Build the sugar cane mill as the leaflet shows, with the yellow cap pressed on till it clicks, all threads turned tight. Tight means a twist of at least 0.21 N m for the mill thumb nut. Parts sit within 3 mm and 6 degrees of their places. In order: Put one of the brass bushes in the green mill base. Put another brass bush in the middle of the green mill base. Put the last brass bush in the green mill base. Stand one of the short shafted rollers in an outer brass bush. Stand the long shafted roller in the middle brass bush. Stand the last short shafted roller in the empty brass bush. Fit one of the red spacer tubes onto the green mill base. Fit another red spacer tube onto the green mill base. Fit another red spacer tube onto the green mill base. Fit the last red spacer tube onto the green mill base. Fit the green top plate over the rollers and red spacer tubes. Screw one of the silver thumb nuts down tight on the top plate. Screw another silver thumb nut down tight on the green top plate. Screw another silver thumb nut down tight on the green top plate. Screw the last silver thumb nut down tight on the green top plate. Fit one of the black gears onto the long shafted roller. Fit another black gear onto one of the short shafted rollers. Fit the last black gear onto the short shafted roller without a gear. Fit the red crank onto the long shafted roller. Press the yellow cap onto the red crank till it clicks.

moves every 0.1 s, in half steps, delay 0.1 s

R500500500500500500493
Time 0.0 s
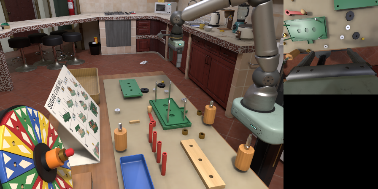C527 R546590526500600500478500597110e627503498

R509512489500506500500
R520528471500516500482
R536548451500528500500
R548564435500538500487
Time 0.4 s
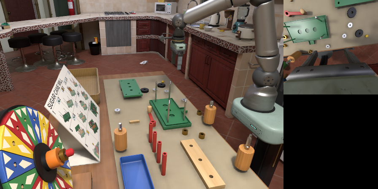C527 R551596520500600500489500599090e630502496

R557574424500544500500
R559576422500546500487
R559578422500546500500
R559576422500546500488
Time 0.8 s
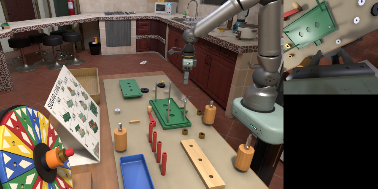C527 R563613503500600500524500597064e635501493

R559576422500546500500
R557574424498546500494
R548564435498538500500
R536548453500528498500
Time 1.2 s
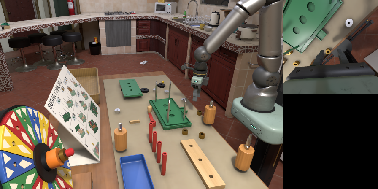C527 R575629487500600500554500584046e634501489

R520526471500518498500
R507510489
hold
hold
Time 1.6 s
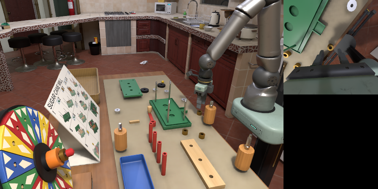C527 R578633484500600500560500580046e632502488

hold
R500520500
R498540500
R498544498
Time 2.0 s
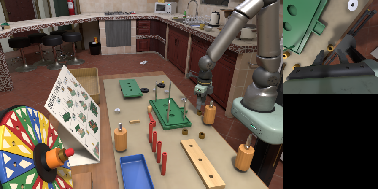C527 R578637484501600500560500580046e627503488

R500538498500500502485
R500524500
R500510502
hold
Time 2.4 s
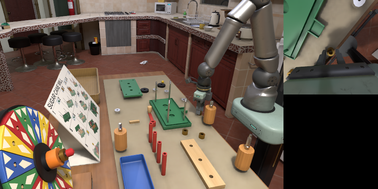C527 R578643484500600500560500580031e621505487

R500500500
R500500500500500500469
hold
R500500500
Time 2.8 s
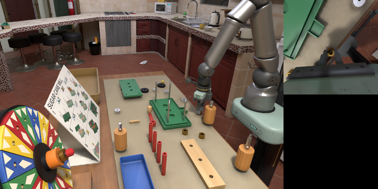C527 R578643484500600500560500580023e621505487

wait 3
R500476500498506498500
R498456498498516498500
R481452492498528498500
R458460485498538496500
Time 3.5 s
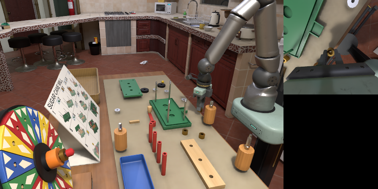C527 R576635483501600499569500572023e627503488

R428472477493552495500
R407484470491562495500
R395492467491564495500
R395496467492562497500
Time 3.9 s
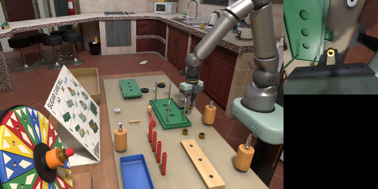C527 R557631477503600493593500536023e617507486

R405500470492558499500
R422506476494550501500
R452518484496534501500
R479526493496520502500
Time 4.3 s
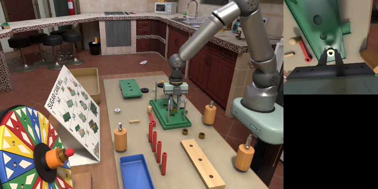C527 R541633471501599487600499500023e606513482

R494518499498510502500
hold
R500502500
hold
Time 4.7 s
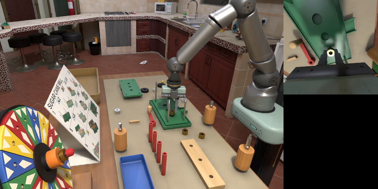C527 R540635471499599486600500495023e604514482

hold
hold
R500504500
R500508500
R500510500
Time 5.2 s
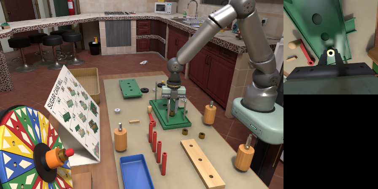C527 R540636471499599486600500495023e604514482

R500506500
R500504500502500500500
R500502502506500499500
R500504500514500500500
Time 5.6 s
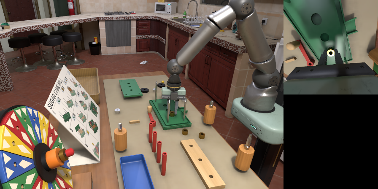C527 R540637471500599488600500495023e603514481

R500506498520500499500
R500506498518500500500
R500506498510500499500
hold
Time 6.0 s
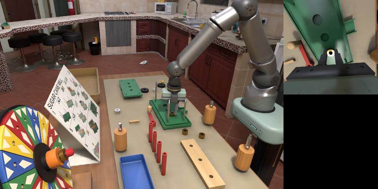C527 R540638471500600500600500495023e603515475

hold
R500508500496464501500
R500510498494430499500
R500508500494418499500e487502538
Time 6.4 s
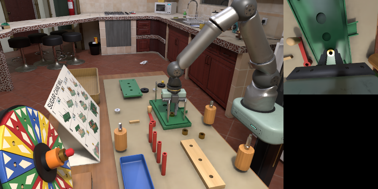C527 R540639471501600499598500521023e602516477

R500500500498422500500e492500533
R500500500500452500500
R500500500500484500500
R500500500
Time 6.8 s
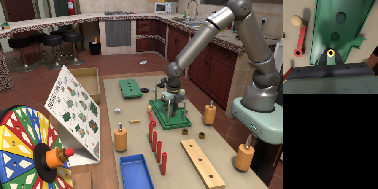C527 R540639471501600498583500555023e601516482

hold
hold
R500500500500536500509
R500500500500574500500
R500500500500586500500
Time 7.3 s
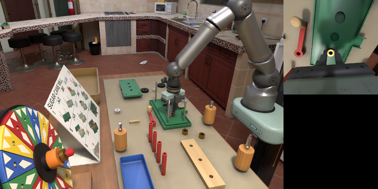C527 R540639471501600498592500538023e602516480

R500500500500578500500
R500500500500548500509
hold
R500500500500502500509
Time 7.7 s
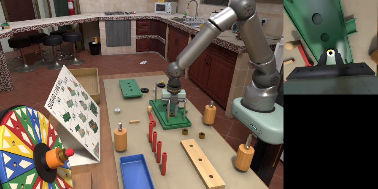C527 R540639471500600497600500494024e602516476

hold
R500500500500500500490
hold
hold
